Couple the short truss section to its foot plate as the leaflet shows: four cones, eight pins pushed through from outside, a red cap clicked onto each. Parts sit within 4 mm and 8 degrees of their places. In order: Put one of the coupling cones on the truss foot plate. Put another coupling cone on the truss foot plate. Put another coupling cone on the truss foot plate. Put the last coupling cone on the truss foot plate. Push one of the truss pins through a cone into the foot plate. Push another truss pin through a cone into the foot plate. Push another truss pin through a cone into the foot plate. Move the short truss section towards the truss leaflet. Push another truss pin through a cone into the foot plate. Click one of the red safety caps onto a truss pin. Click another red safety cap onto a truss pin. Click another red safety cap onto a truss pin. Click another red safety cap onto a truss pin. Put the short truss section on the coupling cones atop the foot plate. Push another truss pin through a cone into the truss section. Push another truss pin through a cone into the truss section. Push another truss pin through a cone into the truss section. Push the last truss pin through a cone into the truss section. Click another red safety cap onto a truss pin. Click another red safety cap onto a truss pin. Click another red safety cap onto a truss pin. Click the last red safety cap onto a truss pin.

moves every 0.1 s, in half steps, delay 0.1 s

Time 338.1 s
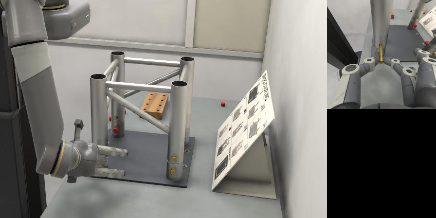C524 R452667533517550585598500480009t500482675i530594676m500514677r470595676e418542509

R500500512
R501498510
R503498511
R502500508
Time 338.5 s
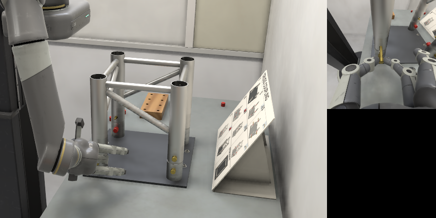C524 R452666535517551585598500480009t500482675i530594676m500514677r470595676e418541509

hold
hold
R501500514
R503500527
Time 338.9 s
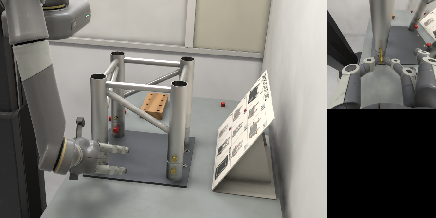C524 R452667536517550585598500480009t500482675i530594676m500514677r470595676e418540509

R504498530
R504498525t500515494m500476489
R504500523t500505498m500491497
R502500522t500499500m500501500
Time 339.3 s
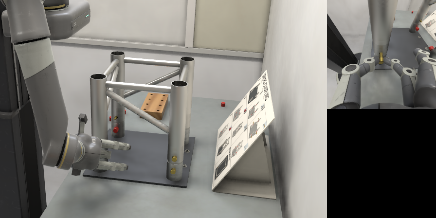C524 R453666542517550585598500480009t500482675i530594676m500514677r470595676e418539509

R501498514t500498500m500502500
Rt500497500m500503500
R500500500t500496500m500503500
R499500497t500494500i500515492m500505500r500514492
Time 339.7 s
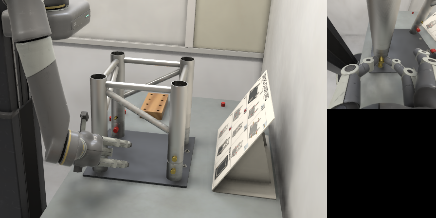C524 R453666545517551585598500480014t500480675i530594676m500518678r470595676e419538509

R499500493t500496500i500517491m500505500r500517491
R499500486i500517490r500517490
R497500480i500516489r500514490
R496500477t500503500i500514489m500496500r500514489
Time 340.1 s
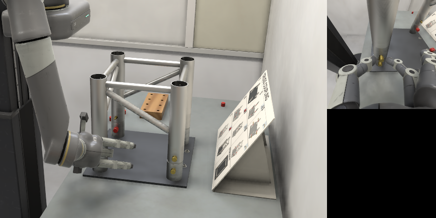C524 R453666543517550585598500480024t500475675i530610668m500523678r470611668e419538509

R496500482t500510501m500490500
Rt500505499i500502498m500490497r500504497
R501500498t500501500i500503497m500498500r500502498
Rt500502500m500498500r500501499
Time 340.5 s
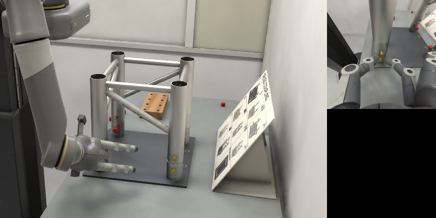C524 R452666540517550585598500480011t500481676i530621661m500515677r470624658e418539509

R501500503t500512496i500502498m500484494r500497503
R500500504t500502501i500504496m500499501r500501500
R501500507t500503499i500504496m500496499r500500501
R503500511t500511496i500501499m500485494r500495504
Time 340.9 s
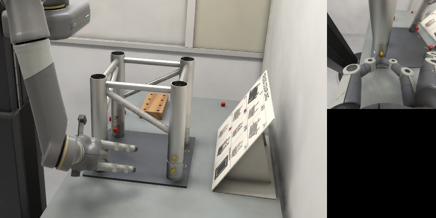C524 R452667540517550585598500480000t500486674i530619662m500507675r470623658e418539509

R502500513t500501500i500505496m500498500r500500499
R500500512t500501500i500503497m500499500r500500499
Rt500498502i500505496m500507503r500509492
R500500504i500505496m500506502
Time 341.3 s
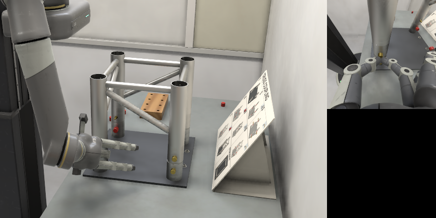C524 R453667542517550585598500480000t500487674i530620661m500508676r470618663e418539509

Rt500498501i500505496r500505496
Ri500504497m500502501r500502498
R500500500t500498501
R498498492
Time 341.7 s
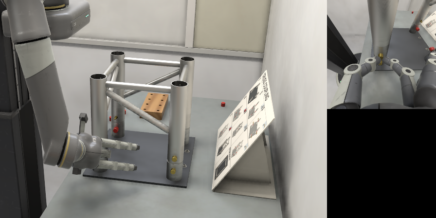C524 R453667543517550585598500480004t500486675i530624658m500513678r470624657e418539509

R499496481
R509494464
R523494449t500501500
R541498438
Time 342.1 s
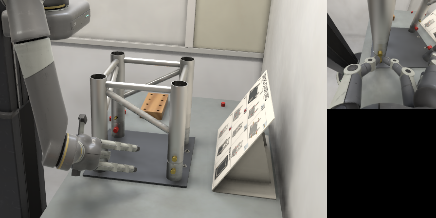C524 R453666538517550585598500480006t500484676i530624657m500513679r470625657e419539509

R551500437
R546500450
R534500464
R517500482
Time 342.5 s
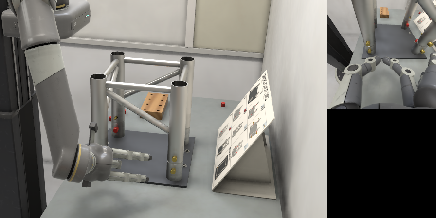C524 R463665525517550585598501481005t500485676i530625657m500513679r470625657e424545510

hold
R500500500
hold
B501500500
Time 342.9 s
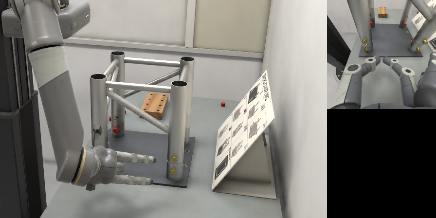C524 R465665523517550585598500480005t500485676i530625657m500513679r470625657e426547510

B509500500
B524500500
B538500500
B547500500
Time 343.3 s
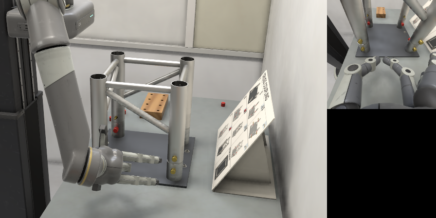C524 R472665522517550585598500480005t500485676i530625657m500513679r470625657e430547509

B549500500
B543500500
B531500500
B515500500
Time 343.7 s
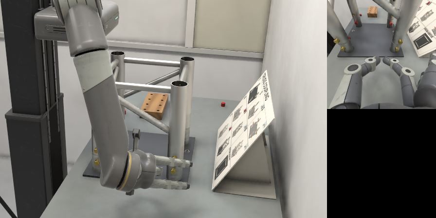C524 R492665519517550585598501480005t500485676i530625657m500513679r470625657e450547506

hold
hold
hold
hold
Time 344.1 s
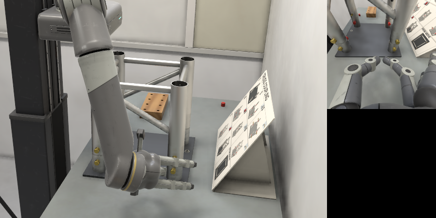C524 R493665519517550585598500480005t500485676i530625657m500513679r470625657e454547506

R502500501
hold
hold
hold
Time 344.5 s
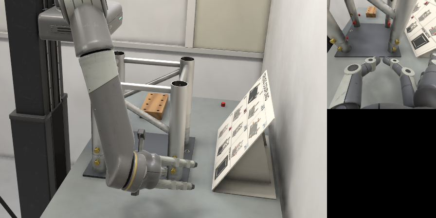C524 R494665519517550585598500480005t500485676i530625657m500513679r470625657e454547506

R517490507495494497500t500494500m500505500
R536480513489490496500t500487500m500513500
R559468521481484494500
R571460528475480491500
